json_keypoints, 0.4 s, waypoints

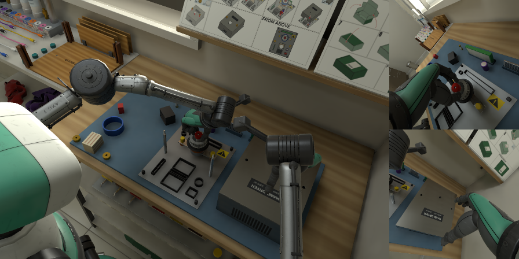R 581 -208 259, 0 -1 -100, 98 19 0, 96, tips 15 -12 123, 21 106 124, 4 106 125, -13 107 122, -28 104 102. L 589 95 105, 0 0 -100, 0 -100 0, 25, tips 15 -27 124, 24 -67 125, 7 -66 125, -10 -40 66, -22 -39 60. Base. Camera 179 -357 811, 44 50 -75, 78 -62 4
{"right": {"points": [581.4, -206.6, 378.5, 524.5, -218.7, 258.6, 638.4, -196.8, 258.5], "thumb": [15.0, -12.1, 123.1], "index": [21.1, 105.7, 124.2], "middle": [4.0, 106.4, 125.3], "ring": [-12.5, 106.7, 121.6], "little": [-28.2, 104.4, 102.2]}, "left": {"points": [589.0, 94.7, 225.1, 589.2, 72.4, 105.1, 589.2, 117.1, 105.1], "thumb": [14.8, -26.8, 124.4], "index": [24.0, -67.0, 125.2], "middle": [6.7, -66.0, 125.3], "ring": [-9.7, -40.4, 66.1], "little": [-21.7, -38.7, 59.7]}, "base": [0.0, 0.0, 0.000]}

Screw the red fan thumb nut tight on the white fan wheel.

{"right": {"points": [581.2, -206.4, 378.6, 524.4, -218.5, 258.7, 638.3, -196.7, 258.6], "thumb": [14.9, -12.0, 123.1], "index": [21.1, 105.6, 124.3], "ring": [-12.6, 106.7, 121.6]}, "left": {"points": [588.9, 94.9, 225.2, 589.1, 75.2, 105.2, 589.1, 114.5, 105.2], "thumb": [14.9, -26.7, 124.6], "index": [24.1, -59.2, 125.3], "middle": [5.7, -64.0, 125.7], "ring": [-9.8, -40.4, 65.5], "little": [-21.6, -38.6, 59.7]}}
